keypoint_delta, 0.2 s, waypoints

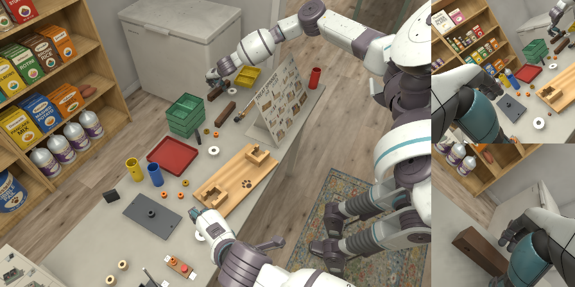R -44 1053 1341, 22 94 28, -77 0 63, 62, tips 21 14 154, 34 96 155, 9 95 155. L -48 757 315, -10 98 19, 57 21 -79, 107, tips 22 6 154, 30 -121 155, 6 -121 155. Base. Camera 1907, -4 76 65, 100 6 0

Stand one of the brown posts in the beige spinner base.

R502517502493500507506500495t500503500i500494500m500494500 L501499500501502497496500504t500500500i500501500m500500500 B500500500
